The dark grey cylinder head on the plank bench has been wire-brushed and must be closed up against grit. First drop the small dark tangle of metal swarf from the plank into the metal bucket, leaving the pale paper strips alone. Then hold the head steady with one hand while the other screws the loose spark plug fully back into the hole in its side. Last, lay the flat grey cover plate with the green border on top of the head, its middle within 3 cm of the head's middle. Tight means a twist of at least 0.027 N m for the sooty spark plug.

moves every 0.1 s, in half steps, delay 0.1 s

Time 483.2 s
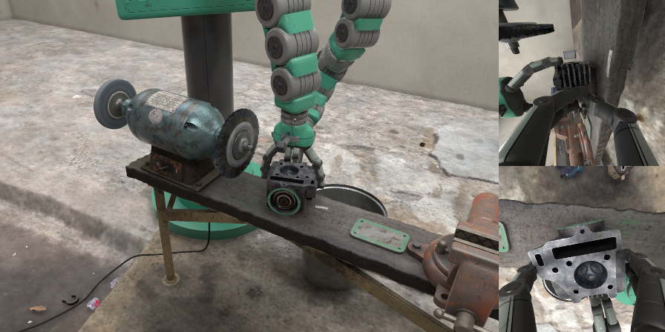C532 R524641454502600499409502541121t500429646i512566647m488569647e503517479 L527649477474526407541590514000t500508645i512501643m488491645e571575527

L504504500469530389500
L504504498471530388500
L505502497471532390500
L505500497471532390500
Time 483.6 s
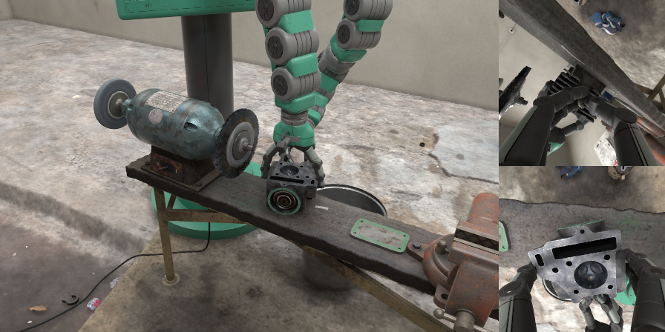C532 R524641454502600499409502540121t500429646i512566647m488570646e502517479 L527650477475526407592535484000t500508645i512501643m488491645e572576528

L506500499470530391500
L504498498469530389500
L504498498470530391500
L504496498478524413500
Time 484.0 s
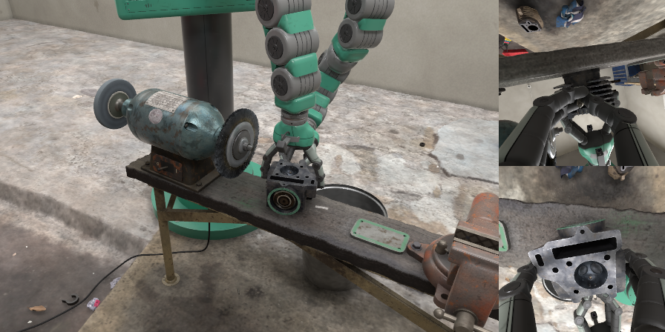C532 R524641454502600499408502540121t500429646i512566647m488570646e503517479 L529649476474525407583456465000t500507644i512501643m488490645e573576529

L502498499488512455500
L500500500496504486500
hold
hold
